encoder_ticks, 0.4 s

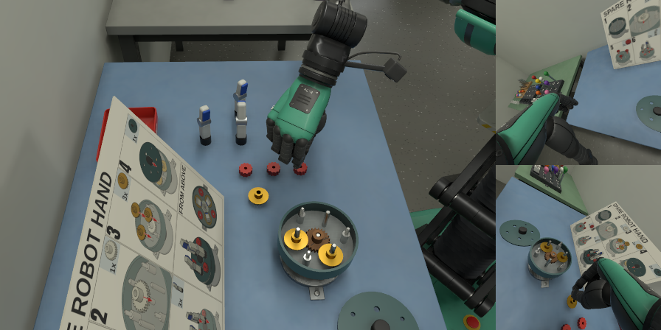R joints 126 86 -112 128 75 -57 31, 477 -269 133, 2 0 -100, 96 28 2, 0, tips 15 42 124, 17 52 126, 6 44 72, -10 40 64, -21 39 58. L joints 86 49 -50 112 59 -98 50, 543 178 241, 0 0 -100, -100 0 0, 96, tips 15 12 123, 21 -106 124, 4 -106 125, -12 -107 122, -28 -104 102. Torso joints 195. Base. Camera 849 8 686, -42 -46 -78, -75 66 2
3479,3022,771,3501,2898,1398,2395,0,15,42,124,17,52,126,6,44,72,-10,40,64,-21,39,58,3026,2601,1474,3321,2724,933,2612,96,15,12,123,21,-106,124,4,-106,125,-12,-107,122,-28,-104,102,195,0,0,2048

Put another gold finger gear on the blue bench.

3459,2917,789,3399,3032,1449,2222,11,15,27,124,15,66,125,6,44,73,-10,40,65,-21,39,59,3026,2600,1473,3320,2724,934,2611,96,15,12,123,21,-106,124,4,-106,125,-12,-107,122,-28,-104,102,195,0,0,2048
